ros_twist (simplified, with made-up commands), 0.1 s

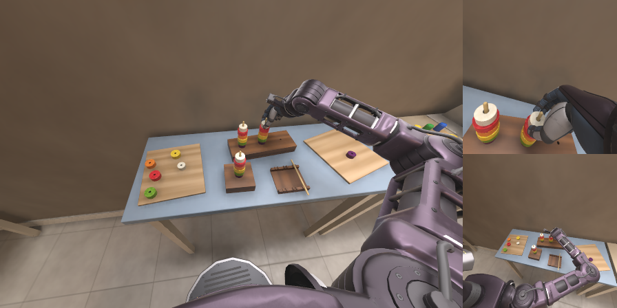R 547 -233 997, 12 35 -93, 94 -33 0, 22, tips 13 21 104, 20 55 106, 5 57 105, -8 35 50, -18 34 45. Base. Camera 127 -19 1352, 64 -13 -76, -20 -98 0

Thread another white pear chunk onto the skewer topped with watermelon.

twist: {linear: {x: 0.000, y: 0.000, z: 0.000}, angular: {x: 0.00, y: 0.00, z: 0.00}}
gripper: {position: 0.007}
thumb: {thumb_x: -0.002, thumb_y: -0.020, thumb_z: 0.006}
index: {index_x: 0.004, index_y: 0.012, index_z: 0.001}
middle: {middle_x: 0.000, middle_y: 0.020, middle_z: 0.005}
ring: {ring_x: 0.000, ring_y: 0.000, ring_z: 0.000}
little: {little_x: 0.000, little_y: 0.000, little_z: 0.000}
cmd_vel: {linear: {x: 0.000, y: 0.000}, angular: {z: 0.00}}
